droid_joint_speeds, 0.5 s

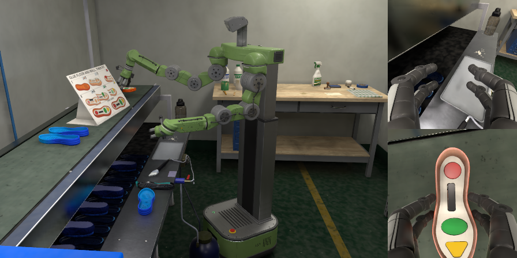R joints 40 61 39 17 38 -113 127, 617 -650 356, 32 -26 -91, -64 -77 0, 54, tips 18 -36 146, 18 35 147, -18 44 147, -18 -42 147. L joints -5 9 67 15 100 -110 36, 563 -76 181, -9 -90 -44, -100 10 0, 55, tips 19 36 147, 18 -36 147, -18 -36 146, -18 36 147. Torso joints 691. Base. Camera 1215 1716 869, -42 -85 -33, -89 45 -1

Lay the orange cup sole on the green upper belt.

[-0.01, -0.05, -0.02, 0.02, -0.06, 0.07, -0.02, 0.69, 0.000, 0.000, 0.000, 0.000, 0.000, 0.000, 0.000, 0.000, 0.000, 0.000, 0.000, 0.000, 0.00, 0.00, 0.00, 0.00, 0.00, 0.00, 0.00, 0.56, 0.000, 0.000, 0.000, 0.000, 0.000, 0.000, 0.000, 0.000, 0.000, 0.000, 0.000, 0.000, 0.000, 0.000, 0.000, 0.000]
